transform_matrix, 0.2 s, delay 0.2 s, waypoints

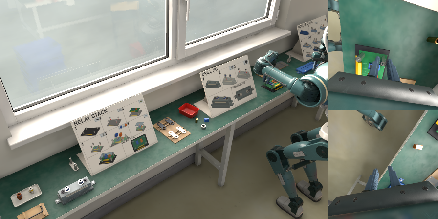R 301 -319 129, 1 0 -100, 72 70 0, 28. L 479 -10 47, 1 1 -100, 100 0 1, 21. Base. Camera -602 1675 1229, 64 -46 -61, -58 -81 0
right matrix: -0.696 0.718 0.007 0.301 0.718 0.696 0.000 -0.319 -0.004 0.005 -1.000 0.129; gripper: 0.028
left matrix: 0.004 1.000 0.006 0.479 1.000 -0.004 0.005 -0.010 0.005 0.006 -1.000 0.047; gripper: 0.021
base: 0.000 0.000 0.000

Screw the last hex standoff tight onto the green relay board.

right matrix: -0.694 0.720 0.004 0.301 0.720 0.694 0.003 -0.319 -0.001 0.005 -1.000 0.130
left matrix: -0.458 0.889 0.003 0.480 0.889 0.458 0.007 -0.009 0.005 0.006 -1.000 0.047
